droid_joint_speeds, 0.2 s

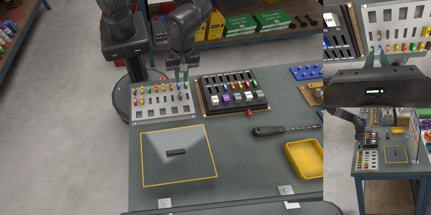R joints -31 39 88 0 53 38, 513 202 81, 0 0 -100, -12 -99 0, 19. Torso joints 471. Base. Camera 926 81 588, -52 3 -86, 21 97 -9

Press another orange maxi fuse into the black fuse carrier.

[0.18, -0.07, 0.34, 0.00, -0.26, -0.18, 0.83, 0.000, 0.000, 0.000, 0.00]
